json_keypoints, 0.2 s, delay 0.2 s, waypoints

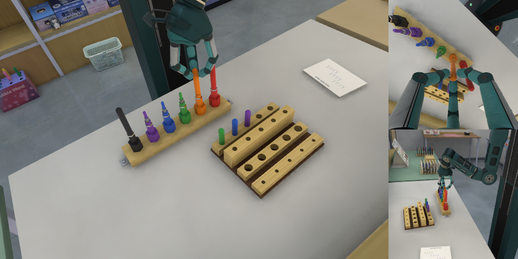R 324 -150 170, -1 0 -100, -5 100 0, 17, tips 0 -17 152, 15 9 152, -14 8 152. Camera 746 -411 546, -56 31 -77, 59 80 -11
{"arm": {"points": [325.0, -150.4, 290.3, 325.2, -168.5, 170.3, 323.5, -131.7, 170.4], "thumb": [0.0, -16.5, 151.9], "index": [14.8, 8.5, 151.9], "middle": [-14.4, 8.3, 152.1]}}

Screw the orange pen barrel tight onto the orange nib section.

{"arm": {"points": [323.4, -150.0, 290.9, 336.5, -163.0, 170.9, 310.2, -136.7, 170.9], "thumb": [0.0, -15.8, 152.6], "index": [13.8, 8.3, 152.2], "middle": [-12.9, 7.9, 152.3]}}
